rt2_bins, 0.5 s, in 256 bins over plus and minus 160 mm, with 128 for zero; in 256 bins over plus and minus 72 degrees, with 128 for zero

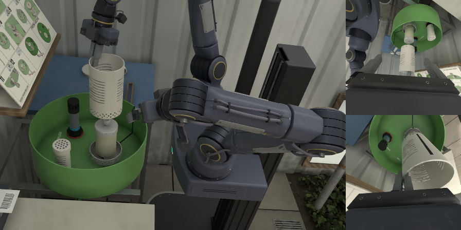R 467 -7 1147, 17 26 -95, -84 54 0, 4. L 274 272 1182, 26 -63 -73, 93 38 0, 110. Base. Camera 307 965 1749, -9 -77 -63, -99 1 13

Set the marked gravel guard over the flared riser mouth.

0 126 141 113 128 128 132 255 128 128 128 128 128 128 0 128 128 128
